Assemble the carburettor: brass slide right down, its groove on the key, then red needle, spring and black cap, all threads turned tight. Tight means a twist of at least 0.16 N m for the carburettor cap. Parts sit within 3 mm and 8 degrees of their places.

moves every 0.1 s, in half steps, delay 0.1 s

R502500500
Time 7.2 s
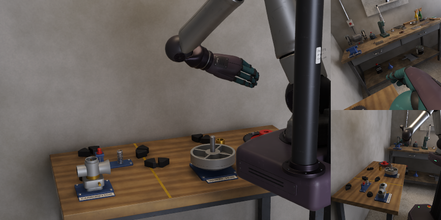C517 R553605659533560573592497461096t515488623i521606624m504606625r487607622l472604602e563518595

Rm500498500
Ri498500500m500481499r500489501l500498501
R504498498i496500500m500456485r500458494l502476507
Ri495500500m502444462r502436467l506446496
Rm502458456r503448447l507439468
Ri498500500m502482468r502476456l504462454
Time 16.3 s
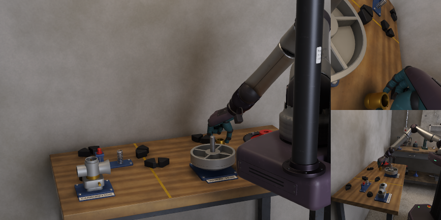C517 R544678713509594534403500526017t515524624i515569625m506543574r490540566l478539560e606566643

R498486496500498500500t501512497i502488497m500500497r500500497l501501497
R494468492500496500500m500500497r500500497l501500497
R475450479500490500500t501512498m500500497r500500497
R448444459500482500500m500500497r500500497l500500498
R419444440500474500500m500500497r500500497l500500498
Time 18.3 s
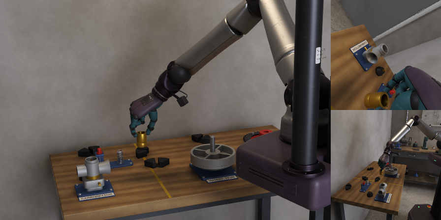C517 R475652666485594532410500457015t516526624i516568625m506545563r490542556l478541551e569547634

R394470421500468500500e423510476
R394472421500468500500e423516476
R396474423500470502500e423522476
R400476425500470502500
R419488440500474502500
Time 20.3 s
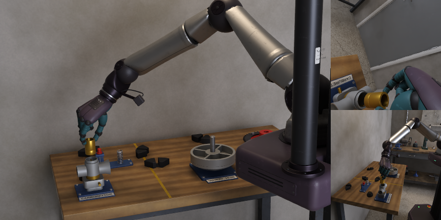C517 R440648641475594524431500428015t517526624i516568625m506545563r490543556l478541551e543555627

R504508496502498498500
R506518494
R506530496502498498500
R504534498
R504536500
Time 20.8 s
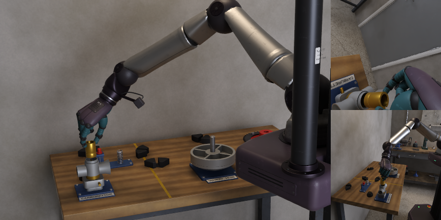C517 R440650641476594525431502427015t517526624i516568625m506545563r490543556l478541551e542556627

R502536500
R504534498
R502530500
R502520500
hold
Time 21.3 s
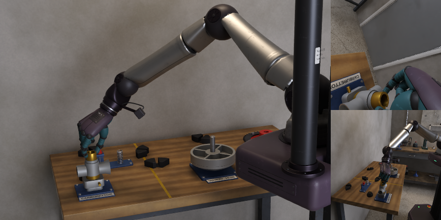C517 R440658641476594525432502427015t517526624i516568625m506545563r490543556l478541551e541561629

R504500498
R504496498
hold
hold
Rt500506499i500494499
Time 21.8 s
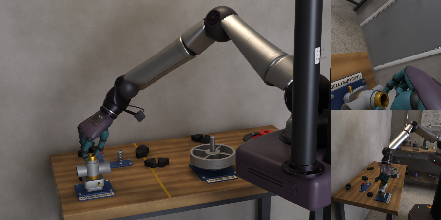C517 R440660641476594525432502427015t517526624i516568625m506545563r490543556l478541551e541562630

Rt500501500i500499500
Rt500498500i500502500
Rt500496500i500503500
Ri500503500
Rt499496500m500499504r500499504l500500502
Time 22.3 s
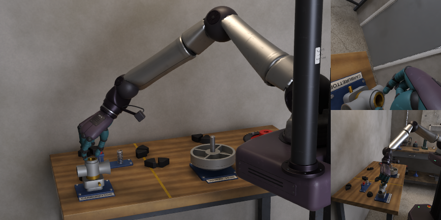C517 R440660641476594525432502427018t517524624i516570625m506545563r490543556l478541551e541562630

Ri500502500m500499506l500499503
Rt499498500m500500506r500498507l501498506
R502490500t499499500m500500506
R502472500i500501500m500499505r500500504l500500503
R503460518500506500500t499502500i500499500m500499504r500500504l500500503
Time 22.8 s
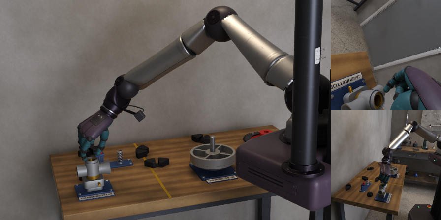C517 R440660641476594525432502427023t516520624i515573625m506544570r490541562l479539556e541561629

R502460548500514500500t500507499i500495499m500500501r500500502l500500501
R502478582500524502500t500502500i500499500m500500501r500499502l501499502
R499500606500530502500t500506499i500495499m500500499r500500499l501500500
R500518618500534502500t500500501i500501501m500500501r500500501l500500501
R500528620500534502500t500505499i500495500m500500499r500500499l500500499
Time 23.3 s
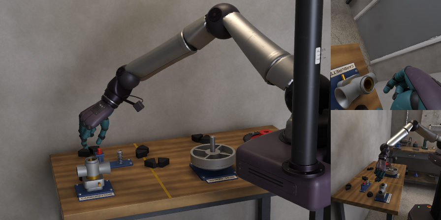C517 R440654652478594528424502435018t515524624i516570625m506543573r490540566l479539559e542560630

R500534620502534504500t499500500i500500501m500500501r500500501l500500501
R500538618502534504500t499498500m500500501
R499546604502532502500
R500556580502528502500i499501500
R501558550502520502500
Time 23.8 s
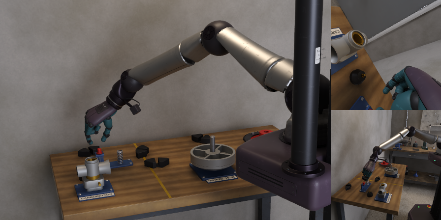C517 R440662678485593532410500456016t515525624i516569625m506543574r490541566l479539560e538573633

R503550524502512502500
R502534508
hold
hold
hold
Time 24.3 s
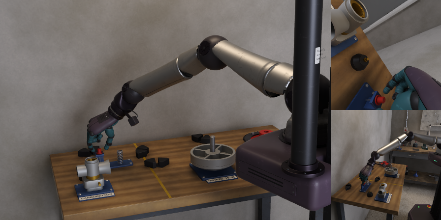C517 R440672685487593534406500465017t515524624i515570625m506543574r490541566l479539560e536583634

hold
Rt500504500i500495500
hold
Rt500504500i500495500
Rt500504500i500495500
Ri500495500
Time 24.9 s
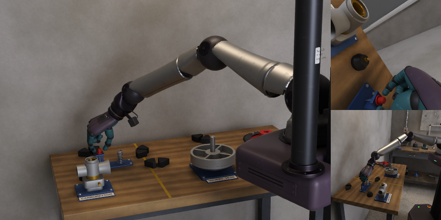C517 R440672685487593535406500465011t515528624i515565625m506543574r490541566l479539560e536583634

Rt500503500i500495500
Rt500503500i501494500
Rt500504500i501494500
Ri501494500
Rt500499500i500498499
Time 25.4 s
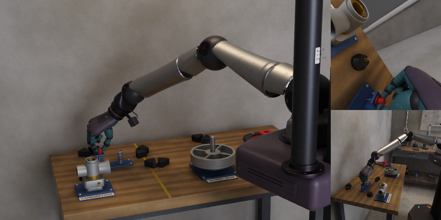C517 R440672684487593535406500465003t515532624i516558626m506543574r490541566l479539560e536583634

Rt501504499i501494498r500500499l500500499
Rt501508497i501490496m500500497r500500497l500500497
Rt501512496i502489496l501500497
Ri502489496m500500497r500500497
R504486500i502488496m500500497r500500497l501501497
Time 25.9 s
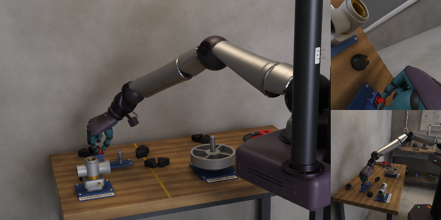C517 R440672684487593535406500465001t515533624i516556625m506544572r490541564l479539557e536583634

R504466500t501510497m500500497
R504442500m500500497r500500497
R504424496500498500500m500500497r500500497l500500498
R503416476500496500500
R503418440500490500500m500500497r500501497l500500498
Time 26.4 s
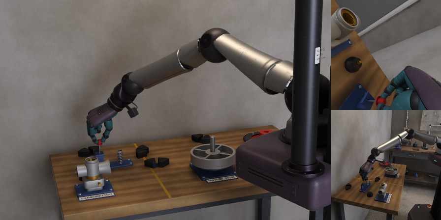C517 R440662684487593535407500465001t515533624i516556626m507544567r490541559l479540554e537577633

R505426406500486500500
R506436384500484500500m500500497l500501498
R508446373500484500500m500501498r499501499
R505452370498484500500e512420459
R505456370498484500500e508428458
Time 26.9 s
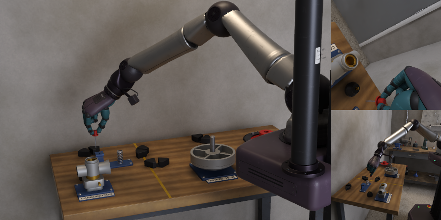C517 R440648663483593534411500455002t515533624i516556626m507544564r490542557l479541551e541558628

R506462374498486500500m500500499r500501499l500501500e506438458
R507478396500488500500e504460470
R507502432500490498500
R504516468
hold
